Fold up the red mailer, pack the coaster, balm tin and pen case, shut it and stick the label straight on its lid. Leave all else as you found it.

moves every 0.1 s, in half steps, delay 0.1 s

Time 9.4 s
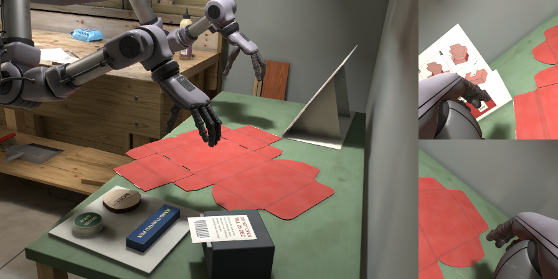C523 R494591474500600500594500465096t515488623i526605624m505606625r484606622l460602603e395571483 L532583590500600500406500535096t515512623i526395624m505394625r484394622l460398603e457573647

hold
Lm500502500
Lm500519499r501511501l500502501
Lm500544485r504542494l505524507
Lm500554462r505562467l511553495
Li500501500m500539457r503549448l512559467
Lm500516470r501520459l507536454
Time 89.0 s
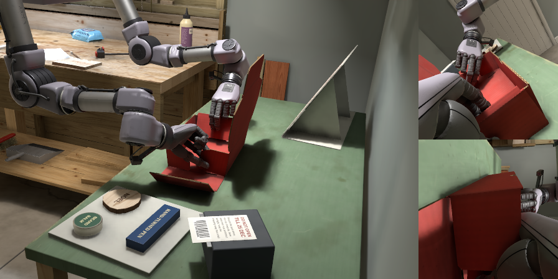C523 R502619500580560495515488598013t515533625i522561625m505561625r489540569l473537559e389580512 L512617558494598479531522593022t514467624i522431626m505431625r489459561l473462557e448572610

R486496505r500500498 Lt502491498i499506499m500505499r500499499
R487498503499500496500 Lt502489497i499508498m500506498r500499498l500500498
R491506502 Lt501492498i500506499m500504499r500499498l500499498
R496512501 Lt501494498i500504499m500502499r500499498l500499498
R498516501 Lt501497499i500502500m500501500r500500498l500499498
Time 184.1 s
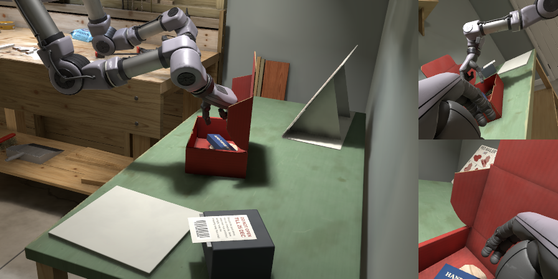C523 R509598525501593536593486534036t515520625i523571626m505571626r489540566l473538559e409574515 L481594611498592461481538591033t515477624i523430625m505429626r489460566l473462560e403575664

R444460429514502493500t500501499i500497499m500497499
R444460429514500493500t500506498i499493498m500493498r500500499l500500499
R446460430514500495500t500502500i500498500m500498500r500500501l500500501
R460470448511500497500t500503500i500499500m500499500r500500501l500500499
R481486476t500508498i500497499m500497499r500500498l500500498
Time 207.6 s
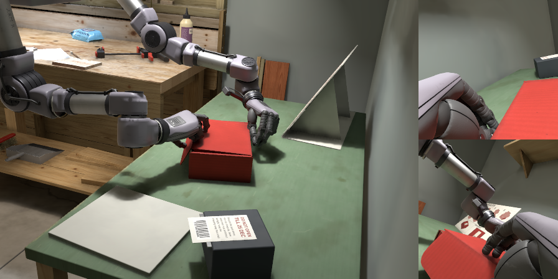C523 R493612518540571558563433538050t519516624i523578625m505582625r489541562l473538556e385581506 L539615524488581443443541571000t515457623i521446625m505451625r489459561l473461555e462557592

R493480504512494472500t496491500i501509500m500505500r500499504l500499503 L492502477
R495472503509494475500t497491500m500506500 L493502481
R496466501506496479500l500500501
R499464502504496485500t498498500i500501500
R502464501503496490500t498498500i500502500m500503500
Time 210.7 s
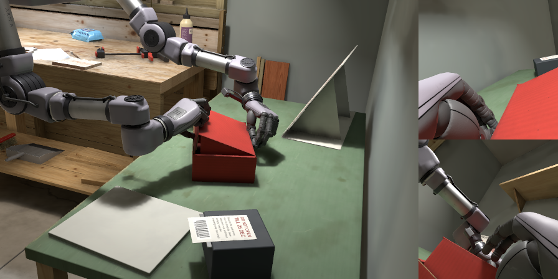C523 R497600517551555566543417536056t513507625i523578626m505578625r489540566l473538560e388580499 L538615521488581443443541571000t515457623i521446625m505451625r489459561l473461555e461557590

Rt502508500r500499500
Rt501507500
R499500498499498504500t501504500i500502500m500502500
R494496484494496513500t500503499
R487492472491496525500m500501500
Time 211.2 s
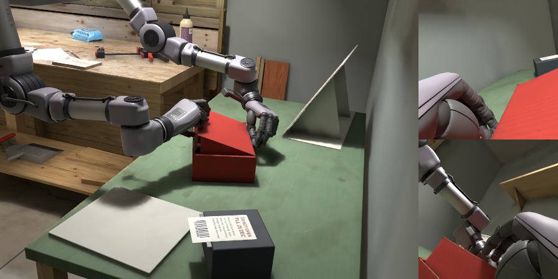C523 R496600517549558565545419537048t516515625i523578625m505579625r489540566l473537560e388579498 L538615521488581443443541571000t515458623i521446625m505451625r489459561l473461555e461557590

R490494466490498530500t499499500
R496502468488500530500
R503512474489500524500
R502524484493502517500 Lt499499500
R502534492497502510500
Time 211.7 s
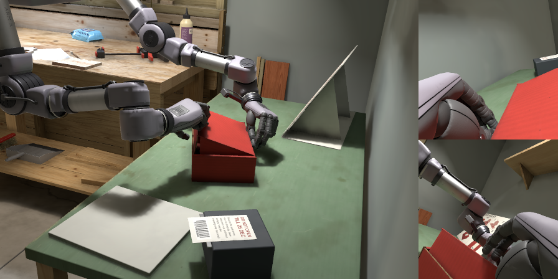C523 R494602509533573560562436544050t515515624i523579626m505579625r489540566l473538560e390579495 L538615520488581443443541571000t515458623i521447625m505451625r489459561l473461555e461557590

R501538498 Lt499498500
R500534500
R500532500
R500528500
R500524500
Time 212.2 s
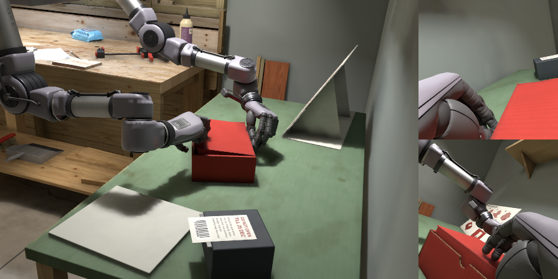C523 R494611508531574559564437544050t515515624i523579626m505580625r489540566l473538560e392578495 L538615520488581443443541571000t515458623i521447625m505451625r489459561l473461555e461557590

R499516502
hold
hold
R500500500 L501496502
R498490499t500504500i500496500 L503480511500496500500
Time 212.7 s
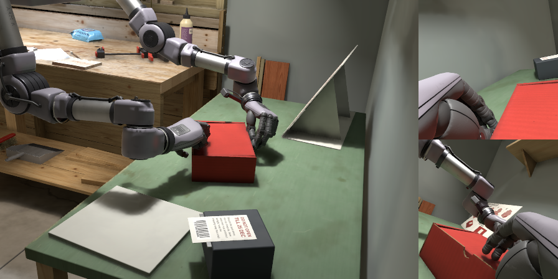C523 R494613508531574559564437544050t515515624i523579626m505580625r489540566l473538560e392578495 L538615520488581443443542571000t515458623i521446625m505451625r489459561l473461555e461557590

R498478499t500508500i499493500m500500501 L506464522500492500500
R496472499500498500500t500510500i499490500m500501500 L507456529500490500500
R499470496t500511500i499489500 L506454531501490498500
R506462485t501503499i500498499m500495499 L501454535501486496500
R510454472t502515496i499493498m500486498r500501498l500500498 L493454542500482494500
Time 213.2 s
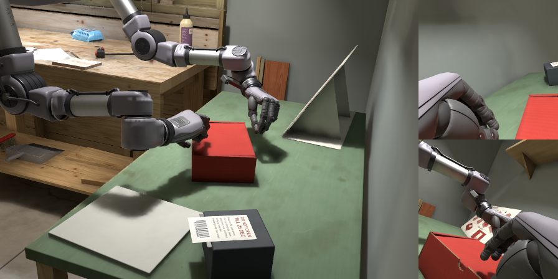C523 R494606507531574559564438545031t515527624i522567625m505579625r489540566l473538560e391578494 L540604528495582443437542565000t515457623i521446625m505451625r489459561l473461555e452566594

R516444457t500501500i500497500m500498500r500501500l500500501 L485452548499478489500
R519442451t499500501i500498501m500499501r500500501l500500501 L483454549499476487500
R515460467t499496502i500500501m500499501l500500501 L487472532
Rm500495500 L497490512
Rm500494500 L501500502500500500500
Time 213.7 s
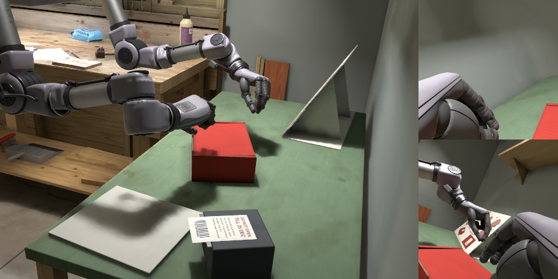C523 R497595498531574559564438545024t515529625i522564625m505571625r489540566l473537560e394575486 L538595537509581443431547556000t515457623i521446625m505451625r489459561l473461555e440573598

Rm500495500
Rt500503499i500499499m500499499 B500499501
Rt500501500i500501500m500497500 B499494509
Ri500501500 B498485524
Rt500499500 B497474540
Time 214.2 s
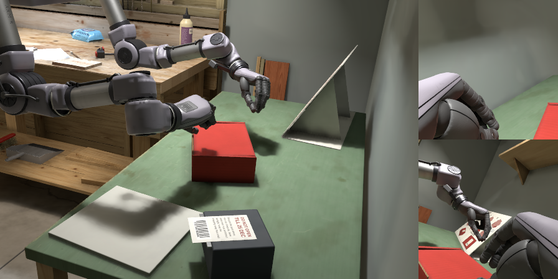C523 R498595500529574561562437547020t515530624i522565625m505565625r489540566l473537560e395575484 L537595540511581443430547554000t515457623i521446625m505451625r489459561l473461555e437573597

B496465554
B495459563
B495455568
B495455568
B496459562
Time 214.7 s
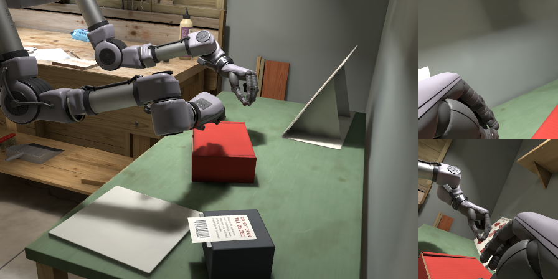C523 R502595508514574565550438560020t515530624i522565625m505564625r489540566l473537560e406575470 L531595556523581447419547536000t515458623i521446625m505451625r489459561l473461555e421573589

B496466553
B497474540
B498484524
hold
hold
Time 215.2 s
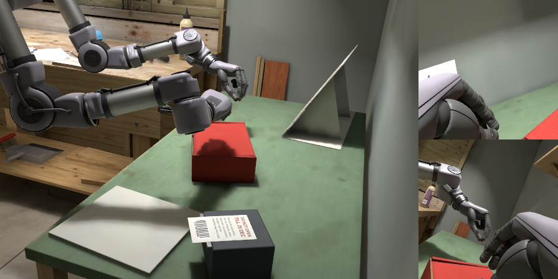C523 R504595513506574567542438566020t515530624i522565625m505564625r489540566l473537560e413575463 L526595564530581450415547526000t515458623i521446625m505451625r489459561l473461555e413573583

hold
hold
hold
hold
R505492472500504516500 L503490495501504496500
R509482444501510533500 L507480489500506494500
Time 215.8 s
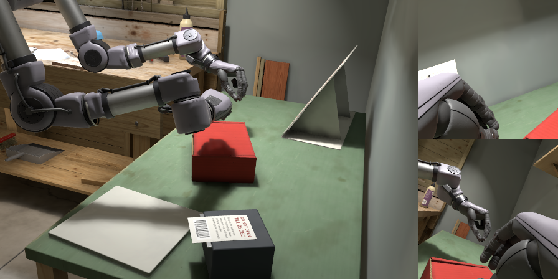C523 R504595513506574567542437566020t515530624i522565625m505564625r489540566l473537560e413575463 L526595564530581450416547526000t515458623i521446625m505451625r489459561l473461555e413573583

R511476426502514540500 L510474484500508492500
R510476424503516544500 L508472486501510490500
R509476420504518549500 L508470486501512490500
R509478411504520553500 L509470484501512490500
R508482407504524555500 L510468480501512490500
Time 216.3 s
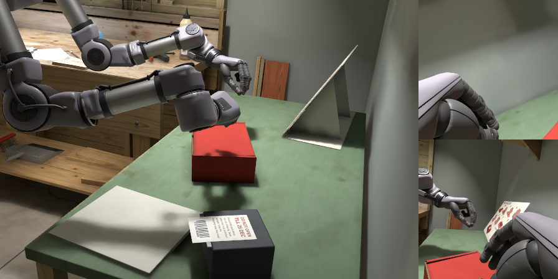C523 R506589495487571569570458557020t515530624i522565625m505564625r489540566l473537560e416570448 L528588561532579448422553533000t515458623i521446625m505451625r489459561l473461555e416572583

R504488406503528557500 L508468479501514488500
R502492401505532559500 L506470477501516488500
R500498401506532562500 L507474475501516488500
R496504398508536564500 L506476469499518487500
R492510398510540565500 L503484466499522489500
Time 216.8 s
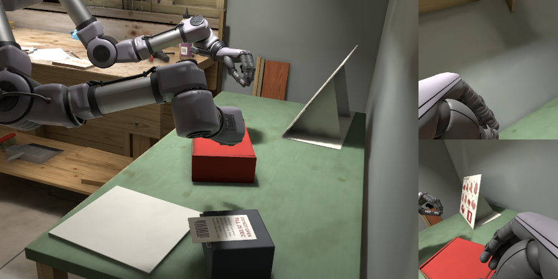C523 R506586466471553579595507530020t515530624i522565625m505564625r489540566l473537560e416560428 L531579554533576444435561544000t515458623i521446625m505451625r489459561l473461555e422568583

R487516403510540563500 L499498467498522491500
R485522403510542563500 L494510467498522493500
R482526404513544561500 L490520466497520495500
R478530405513546561500 L487526470498518499500
R474532410513546559500 L484530473498516501500
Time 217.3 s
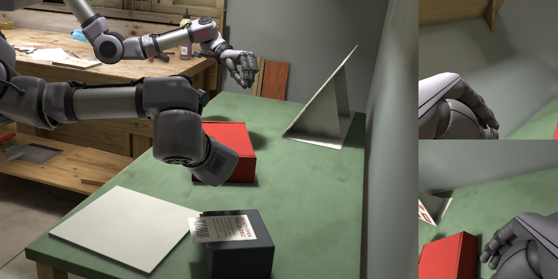C523 R502590441482528594581559498020t515530624i522565625m505564625r489540566l473537560e411552417 L529581544527573437449566555000t515458623i521446625m505451625r489459561l473461555e426565583

R473534416514546557500 L484532475495514503500
R470536419517546554500 L483534479495512503500
R467536421517546552500 L483534479497512503500
R467536429516542550500 L482532481497510503500
R468534435514542547500 L482530483495510503500
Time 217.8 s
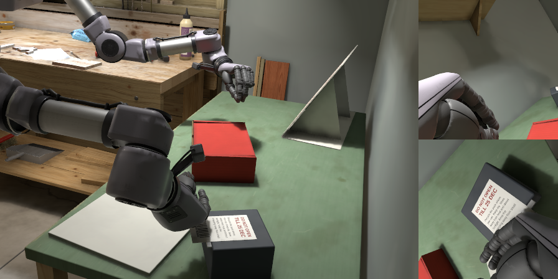C523 R495598419513511598536592484020t515530624i522565625m505564625r489540566l473537560e408547412 L524589538517571432454567558000t515458623i521446625m505451625r489459561l473461555e427564582

R467534439515542545500 L481530485495510503500
R467530444516540541500 L483526487495508503500
R470526449515538537500 L485522488497506503500
R473522455512532532500 L484520490497506503500
R482514474507518520500 L489514493
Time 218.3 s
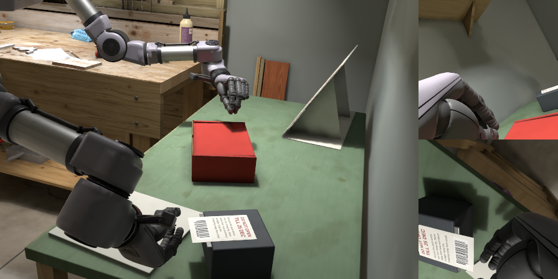C523 R488606403545509589494600493020t515530624i522565625m505564625r489540566l473537560e405545409 L519596534510569428456568559000t515458623i521446625m505451625r489459561l473461555e428564582

hold
hold
hold
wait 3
L502498499
hold
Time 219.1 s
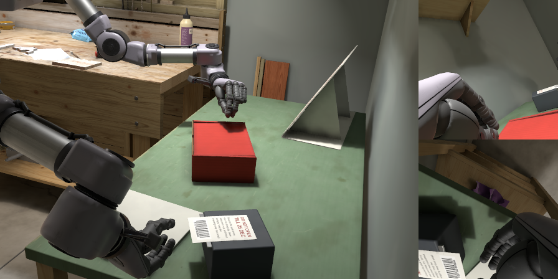C523 R487607401549510587488599495020t515530624i522565625m505564625r489540566l473537560e405545409 L518598533509568428457568559000t515458623i521446625m505451625r489459561l473461555e428564582

L500500500
hold
R500500500500502500500
R509504505501500496500
R523512514501500488500
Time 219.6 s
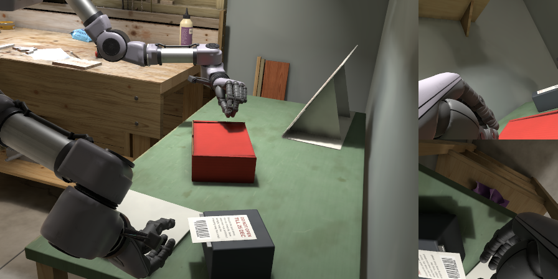C523 R487607401549510586488599495020t515530624i522565625m505564625r489540566l473537560e405545409 L519597533509568428457568559000t515458623i521446625m505451625r489459561l473461555e428564582

R535516524502500486500
R533516523501498488500
R530510518502498492500
R525504515501500496500
R522502512
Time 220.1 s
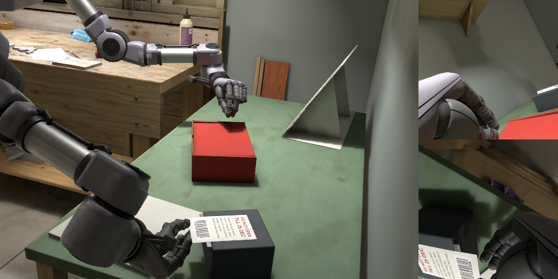C523 R495610406549503587498600497020t515530624i522565625m505564625r489540566l473537560e415548415 L519597533509568428457568559000t515458623i521446625m505451625r489459561l473461555e428564582

R518502511
R514500508
R507500504
hold
hold
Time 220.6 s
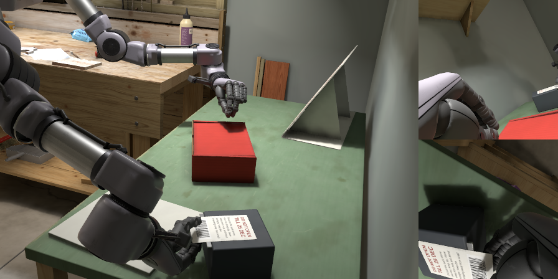C523 R498611408549503587498600497020t515530624i522565625m505564625r489540566l473537560e418548417 L519597533509568428457568559000t515458623i521446625m505451625r489459561l473461555e428564582

Rt500503500i500497500m500496500
Rt500504500i500496500m500495500
Rt500504500i500495500m500495500
Rt500504500i500495500m500494500
Rt500504500i500495500m500495500
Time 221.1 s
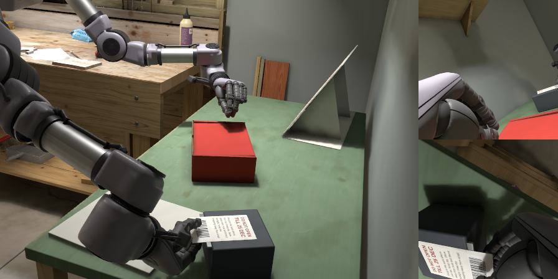C523 R498611408549504587498600497010t515534624i522559625m505558626r489540566l473537560e418548417 L519597533509568428457568559000t515458623i521446625m505451625r489459561l473461555e428564582

Rt500504500i500495500m500494500
Rt500504500i500495500m500494500
Rt500504500i500495500
Rt500504500i500496500
Rt500502499i500499499m500498498
